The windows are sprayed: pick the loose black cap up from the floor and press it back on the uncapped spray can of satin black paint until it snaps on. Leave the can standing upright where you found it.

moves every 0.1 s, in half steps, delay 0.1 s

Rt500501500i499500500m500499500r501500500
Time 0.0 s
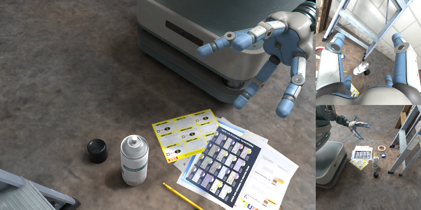C552 R543591338427532440439507579160t500407658i593500658m500593658r407500658e608509387

R492500503499502498500t500512500i488500500m500488500r512500500
R481502504498508494500
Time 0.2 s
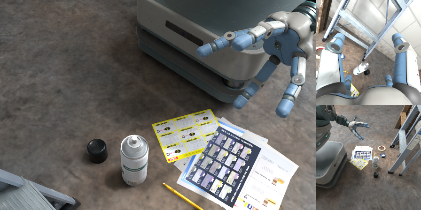C552 R542591338426532441439508579160t500410658i590500658m500590658r410500658e608509386

R463504507498514487500t500511499i489500499m500489499r511500499
R447506512497520482500t500510499i490500499m500490499r510500499
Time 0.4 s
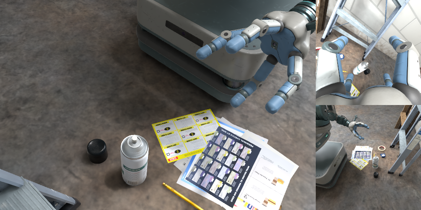C552 R539591339425535444444511582144t500419658i582500658m500582658r418500658e605507385

R435508516495524479500t500511500i489500500m500489500r511500500
R430510517493526478500t500513500i488500500m500488500r512500500
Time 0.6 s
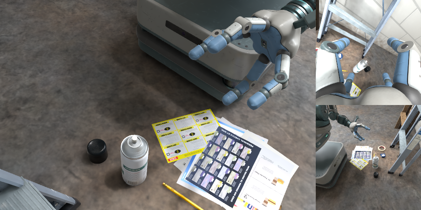C552 R532592341423540450452516586131t500426657i576500657m500576657r424500657e599504382

R428510516495526476500t500513500i488500500m500488500r512500500
R426510518495528476500t500512500i488500500m500488500r512500500
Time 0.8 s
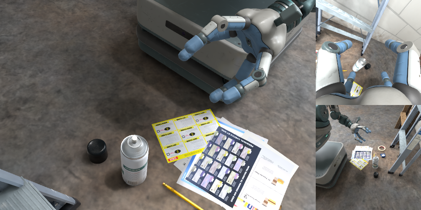C552 R526593342422544455460521589120t500432657i570500658m500570658r430500658e595503380

R426512518495528476500t500512500i488500500m500488500r512500500
R428514516495528476500t500512500i488500500m500488500r512500500
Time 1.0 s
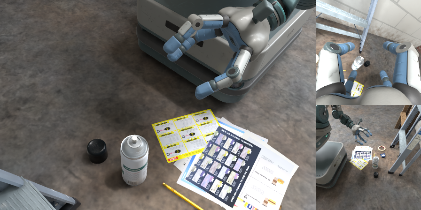C552 R517595345422551464474527593102t500441657i562500658m500562658r438500658e582498376

R428518516494526475500t500505500i489500500m500489500r511500500
R428518516492526476500t500505500i495500500m500495500r505500500
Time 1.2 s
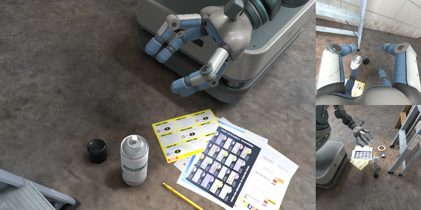C552 R511596346423556469483529594091t500447657i557500658m500557658r443500658e577496374

R426520515495528476500t500502500i495500500m500495500r505500500
R428522514495528476500t500507499i492500499m500492499r508500499
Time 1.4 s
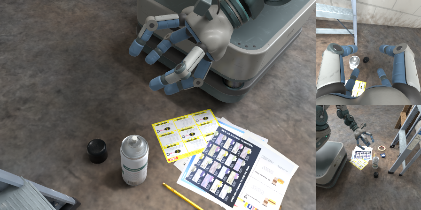C552 R501599349426563477498533594085t500449657i553500658m500553658r447500658e561492373

R428524514494526475500t500501500i498500500m500498500r502500500
R431528514492526476500
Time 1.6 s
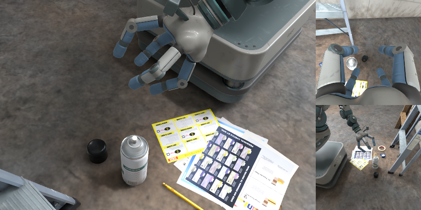C552 R494602350430569482511535593078t500452657i548500657m500548657r451500657e550491373

R431532514493528478500
R434534512495528476500i501500500m500501500r499500500
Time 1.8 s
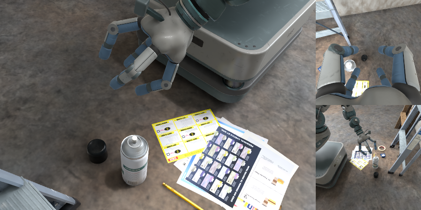C552 R488605352433573486520536591080t500450657i550500657m500550657r450500657e545490373

R436538510494526475500
R437544509494526475500
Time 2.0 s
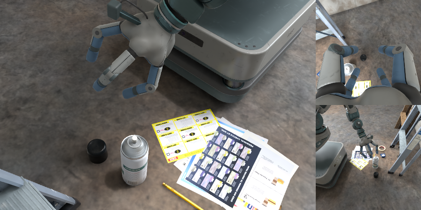C552 R480610353440580492535535587081t500450657i550500658m500550658r450500658e530491374

R442550506494528475500
R446554505492528476500
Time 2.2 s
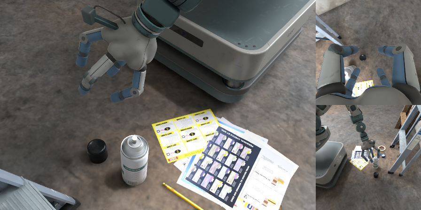C552 R474615354447585496547533582081t500450657i550500657m500550657r450500657e520493375

R454560502492526476500
R460564500495526476500
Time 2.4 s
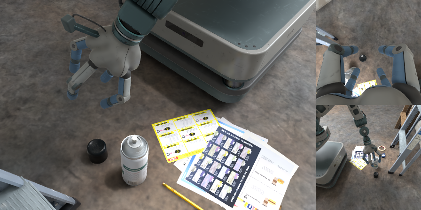C552 R470620354453588498555531577081t500450657i550500657m500550657r450500657e516495375

R469568495495526476500
R480572493492528476500
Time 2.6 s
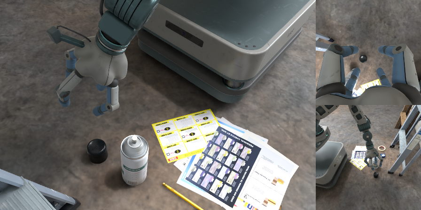C552 R466627354460592501565527571081t500450657i550500657m500550657r450500657e509500375

R488572491492528476500
R496572488492526476500
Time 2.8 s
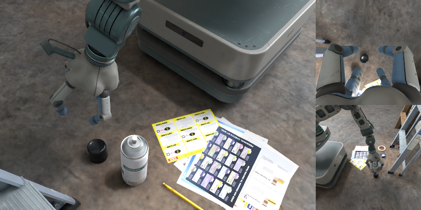C552 R464637353471596503577521561081t500450657i550500657m500550657r450500657e500509375

R504574485492526476500
R510574483494526475500
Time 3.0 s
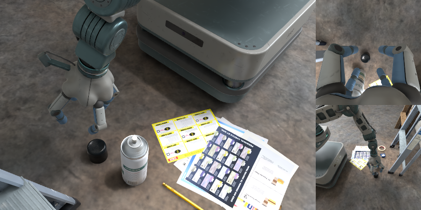C552 R465645352480598503584516552081t500450657i550500657m500550657r450500657e496516375

R515568484493526478500
R518564484493526478500
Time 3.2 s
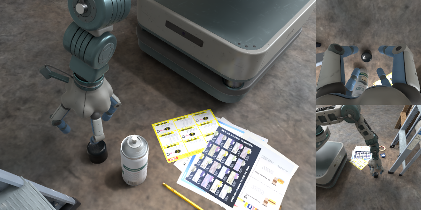C552 R466653350489599503590509543081t500450657i550500657m500550657r450500657e493524375

R519554486494522482500
R514540489495516486500
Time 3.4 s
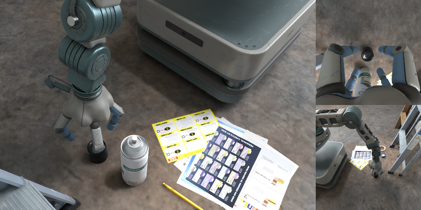C552 R468658348495600502593504537081t500450657i550500657m500550657r450500657e492527376

R511522492496510491500
R503510498
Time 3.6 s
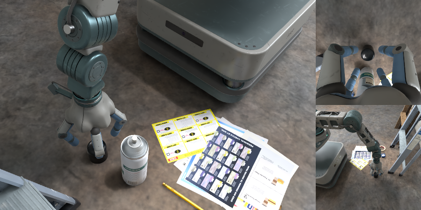C552 R470662347500600500595500531081t500450657i550500657m500550657r450500657e490534377

hold
hold
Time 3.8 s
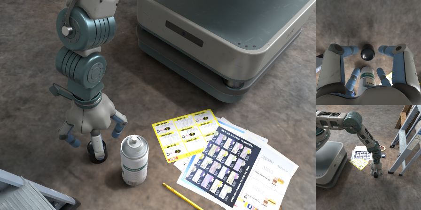C552 R470662347500600500595500531081t500450657i550500657m500550657r450500657e490534377

R496512498t500505500i495500500m500495500r505500500
R493528498
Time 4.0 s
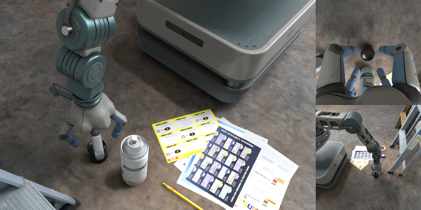C552 R470663347500600500595500531080t500451657i550500658m500550658r450500657e490535377

R494546499t500505500i495500500m500495500r505500500
R497552500i496500499m500496499r504500499
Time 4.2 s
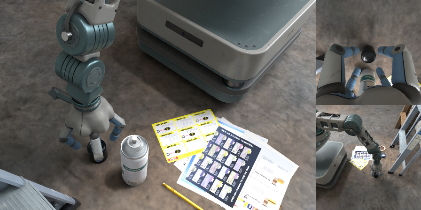C552 R469666347500600500595500531074t500454657i547500658m500547658r453500658e490537377

R497550500t500510497i484500496m500484496r516500496
R498538501t500504499i493500499m500493499r507500499
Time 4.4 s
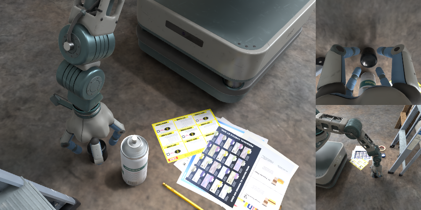C552 R469673347500600500595500531066t500457657i542500657m500542657r458500657e491547378

R500520500t500510498i486500497m500486497r514500497
Rt500496502i507500502m500507502r493500502
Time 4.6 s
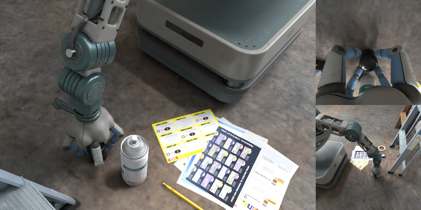C552 R469675347500600500595500531055t500462656i536500656m500536656r464500656e492550379

R499500498
Ri510500502m500511502r490500502
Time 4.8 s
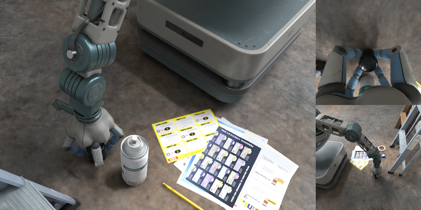C552 R469675347500600500595500531057t500461657i537500656m500537656r463500656e492550379

R500500500t500497500i505500501m500505501r495500501
Rt500505500i496500500m500496500r504500500
